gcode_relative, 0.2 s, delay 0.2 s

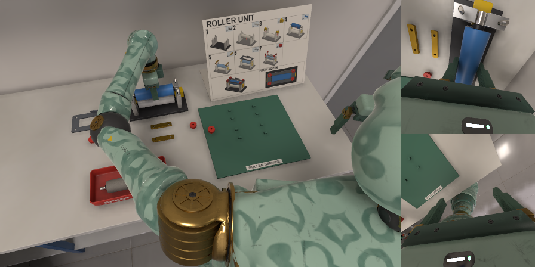R 350 -177 1067, 0 0 -100, -9 -100 0, 110. L 559 435 944, 0 -1 -100, 96 29 0, 42. Base. Camera -5 225 1584, 52 3 -85, 7 -100 0

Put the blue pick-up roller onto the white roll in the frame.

T2 G91 G1 X0.4 Y0.2 Z-0.6 A0.0 B0.0 C0.0 S32.1
